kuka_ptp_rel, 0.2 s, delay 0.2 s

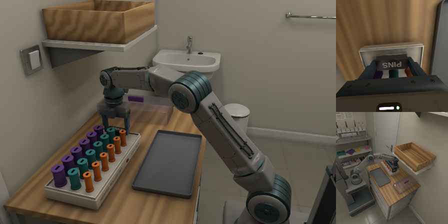R joints 13 38 -18 67 11 77 64, 621 -234 895, 0 0 -100, -100 5 0, 79. Torso joints 335. Base. Camera 234 599 1450, 18 -87 -46, -98 -21 1

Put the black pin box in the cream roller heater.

PTP_REL {A1 0.01, A2 0.05, A3 0.01, A4 -0.10, A5 0.00, A6 0.13, A7 0.02}
GRIP(90.2)
